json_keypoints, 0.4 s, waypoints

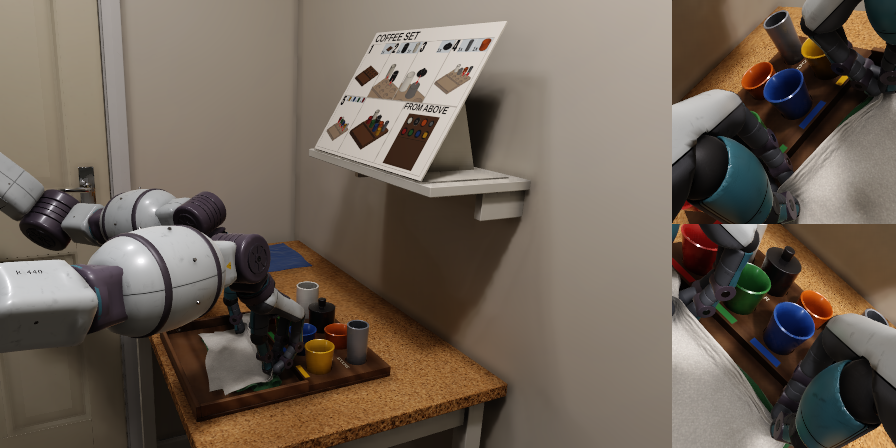R 636 -415 46, -10 1 -99, 98 17 -10, 0, tips 20 49 153, 26 63 154, 6 61 153. L 657 -257 50, -10 1 -100, -86 51 9, 4, tips 21 -46 153, 30 -70 154, 6 -71 154. Base. Camera 190 -1264 570, 55 80 -26, 83 -56 4
{"right": {"points": [648.0, -416.8, 165.2, 625.8, -417.0, 46.8, 645.5, -413.7, 44.8], "thumb": [20.4, 49.5, 152.8], "index": [25.7, 62.6, 153.8], "middle": [6.1, 60.7, 153.2]}, "left": {"points": [668.7, -257.3, 169.1, 646.4, -250.5, 50.8, 667.1, -262.8, 48.6], "thumb": [21.3, -46.2, 153.3], "index": [30.0, -70.4, 154.4], "middle": [6.0, -71.2, 154.4]}, "base": [0.0, 0.0, 0.000]}

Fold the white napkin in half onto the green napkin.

{"right": {"points": [647.8, -416.7, 165.3, 625.6, -416.9, 47.0, 645.2, -413.6, 45.0], "thumb": [25.3, 76.8, 141.0], "index": [29.0, 44.6, 145.8], "middle": [6.7, 53.4, 148.9]}, "left": {"points": [668.8, -257.0, 190.5, 642.3, -248.0, 72.6, 671.5, -265.1, 69.6], "thumb": [21.2, -40.7, 153.5], "index": [29.4, -75.0, 154.5], "middle": [6.0, -75.3, 154.2]}, "base": [0.0, 0.1, 0.000]}
